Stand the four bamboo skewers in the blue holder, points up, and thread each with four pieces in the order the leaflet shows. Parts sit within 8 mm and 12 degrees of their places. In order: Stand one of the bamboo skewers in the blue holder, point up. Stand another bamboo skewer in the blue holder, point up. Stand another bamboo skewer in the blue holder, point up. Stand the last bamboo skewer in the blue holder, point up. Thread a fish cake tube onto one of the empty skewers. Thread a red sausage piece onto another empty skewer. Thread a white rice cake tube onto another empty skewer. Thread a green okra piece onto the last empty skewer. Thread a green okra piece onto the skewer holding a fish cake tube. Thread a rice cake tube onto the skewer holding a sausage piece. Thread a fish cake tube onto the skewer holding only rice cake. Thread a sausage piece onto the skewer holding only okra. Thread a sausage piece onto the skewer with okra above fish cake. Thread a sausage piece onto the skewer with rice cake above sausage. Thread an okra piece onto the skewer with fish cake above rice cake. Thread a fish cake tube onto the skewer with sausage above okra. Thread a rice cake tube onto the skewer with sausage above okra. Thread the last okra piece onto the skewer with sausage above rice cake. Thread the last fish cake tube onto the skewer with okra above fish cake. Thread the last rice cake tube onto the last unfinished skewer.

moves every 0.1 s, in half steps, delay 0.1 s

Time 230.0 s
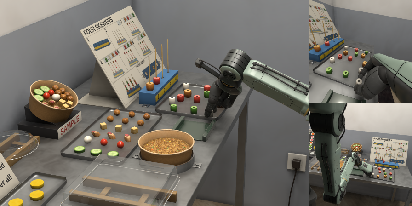C523 R542664623462591519544500590009t520535649i521574650m507553589r486548580e630636550

R500474500t500503499i500497499
R498450506t501508497i501492497m500500498r500500498
R492430522500498500500t502514496i502487495m501500496r500500496
R483420543t502515495i503486495
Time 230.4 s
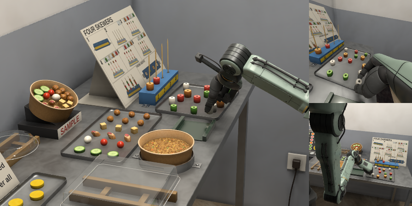C523 R542653626462590519544500590006t519537648i521571650m508553587r486548578e626636552

R475432565498498499500t502515496i502487496m500500496r500500496
R468446583500496500500m500500496r500500497
R463454592500496500500m500500496r500500497
R465458593500496500500i502486495m500500496r500501497
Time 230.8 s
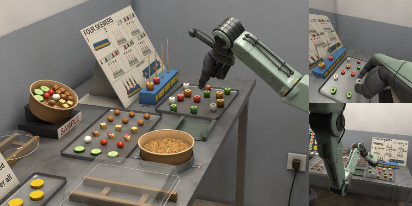C523 R536642640461591517542501591006t519538648i521572650m508553583r487548574e610633563

R465458593502496501500
R463458592502496501500m500500497r500501497
R463460592503496500500m500500497r500501497
R463460592503496500500
